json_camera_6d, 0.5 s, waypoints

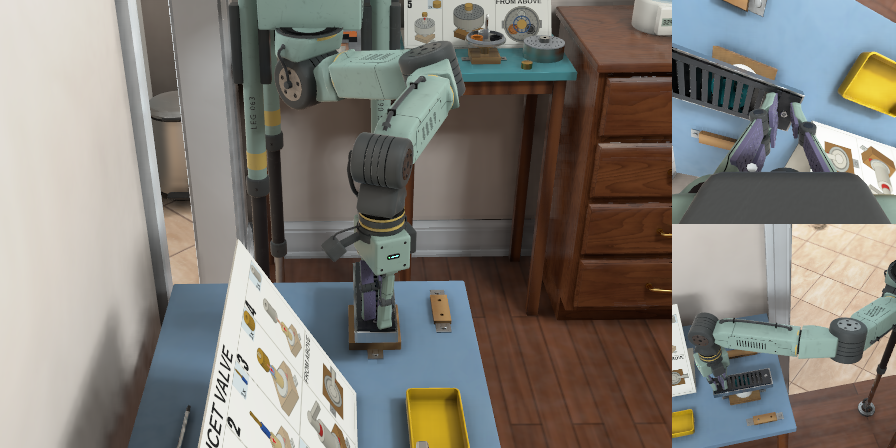R 65 128 1290, 2 86 51, 34 47 -81, 16. Base. Camera 1674, -1 -86 -51
{"arm": {"position": [0.065, 0.128, 1.290], "rotation": [0.939, -0.188, 0.289, 0.344, 0.471, -0.812], "gripper": 0.016}, "base": [0.000, 0.000, 0.000]}

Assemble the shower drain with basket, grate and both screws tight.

{"arm": {"position": [0.065, 0.131, 1.287], "rotation": [0.934, 0.167, -0.315, -0.356, 0.478, -0.803], "gripper": 0.000}, "base": [0.000, 0.000, 0.000]}
